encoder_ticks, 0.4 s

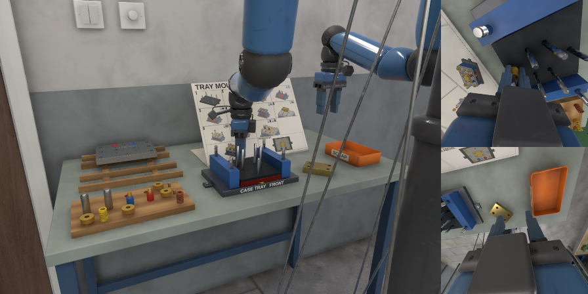R joints 5 -8 116 0 -108 0, 379 -242 186, 0 0 -100, -9 -100 0, 47. L joints -24 8 76 0 -83 -105, 445 54 59, 0 0 -100, -78 63 0, 16. Torso joints 845. Base. Camera -325 536 384, 84 -45 -31, -47 -88 -1
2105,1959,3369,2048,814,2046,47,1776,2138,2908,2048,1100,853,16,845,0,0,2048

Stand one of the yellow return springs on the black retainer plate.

2105,1959,3369,2047,814,2046,47,1776,2137,2913,2048,1096,853,32,845,0,0,2048
